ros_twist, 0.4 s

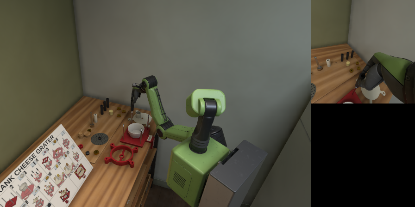R 650 -187 1071, 12 26 -96, 88 -48 -2, 6, tips 15 31 124, 16 60 125, 7 45 63, -10 42 56. Base. Camera -234 578 1849, 56 -62 -56, -70 -71 9

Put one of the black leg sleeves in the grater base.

twist: {linear: {x: -0.001, y: 0.002, z: -0.018}, angular: {x: 0.00, y: 0.00, z: 0.00}}
gripper: {position: 0.000}
thumb: {thumb_x: 0.000, thumb_y: 0.000, thumb_z: 0.000}
index: {index_x: 0.000, index_y: 0.000, index_z: 0.000}
middle: {middle_x: 0.000, middle_y: 0.000, middle_z: 0.000}
ring: {ring_x: 0.000, ring_y: 0.000, ring_z: 0.000}
cmd_vel: {linear: {x: 0.000, y: 0.000}, angular: {z: 0.000}}
